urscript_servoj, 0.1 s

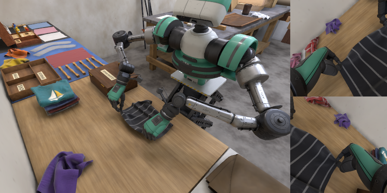R joints 77 59 -82 124 45 -65 65, 479 -131 44, -3 7 -100, 99 15 -2, 0, tips 16 41 123, 17 55 124, 6 45 63, -10 43 56, -22 42 51. L joints 57 53 -62 124 39 -72 58, 477 103 43, -1 -10 -100, -98 19 -1, 0, tips 16 -43 122, 17 -55 124, 7 -45 63, -10 -43 56, -22 -42 51. Torso joints 226. Base. Camera 798 430 641, -52 -58 -63, -75 66 0
servoj([1.3437, 1.0384, -1.4336, 2.1677, 0.7906, -1.1390, 1.1321]) # right
rq_move(255) # right
set_thumb([0.016, 0.041, 0.123]) # right
set_index([0.017, 0.055, 0.124]) # right
set_middle([0.006, 0.045, 0.063]) # right
set_ring([-0.010, 0.043, 0.056]) # right
set_little([-0.022, 0.042, 0.051]) # right
servoj([0.9976, 0.9187, -1.0798, 2.1680, 0.6832, -1.2481, 1.0055]) # left
rq_move(255) # left
set_thumb([0.016, -0.043, 0.122]) # left
set_index([0.017, -0.055, 0.124]) # left
set_middle([0.007, -0.045, 0.063]) # left
set_ring([-0.010, -0.043, 0.056]) # left
set_little([-0.022, -0.042, 0.051]) # left
set_torso([0.226])
set_base([0.000, 0.000, 0.0000])

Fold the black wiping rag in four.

servoj([1.3947, 1.0374, -1.3805, 2.1733, 0.8526, -1.1809, 1.1003]) # right
set_thumb([0.022, 0.079, 0.098]) # right
set_index([0.025, 0.017, 0.099]) # right
set_little([-0.021, 0.041, 0.051]) # right
servoj([1.0601, 0.8976, -1.0354, 2.1630, 0.7401, -1.3054, 0.9773]) # left
set_thumb([0.021, -0.079, 0.099]) # left
set_index([0.025, -0.019, 0.099]) # left
set_middle([0.007, -0.044, 0.063]) # left
set_ring([-0.011, -0.044, 0.055]) # left
set_base([0.000, 0.000, 0.0001])
